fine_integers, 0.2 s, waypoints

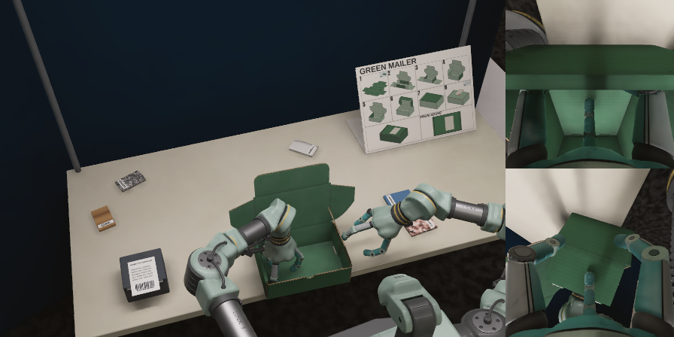R 507 -187 104, 35 55 -76, -85 52 -2, 81, tips 0 -49 147, 42 24 146, -42 24 146. L 543 33 17, 0 -1 -100, 93 37 -1, 57, tips 0 36 146, 32 -18 146, -31 -18 147. Base. Camera -369 395 1409, 67 -22 -70, -35 -94 -4
50704,-18690,10407,-12226,21563,4242,8096,0,-4851,14683,4192,2438,14641,-4221,2375,14600,54309,3335,1748,-17625,-25996,113,5653,0,3611,14614,3186,-1825,14643,-3091,-1840,14658,0,0,0

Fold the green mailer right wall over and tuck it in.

51662,-15657,9083,-11689,23433,5274,8205,0,-4869,14684,4221,2461,14644,-4290,2383,14622,54265,3367,729,-17675,-26015,36,5717,0,3680,14677,2998,-1922,14825,-3141,-2027,14747,4,8,-2
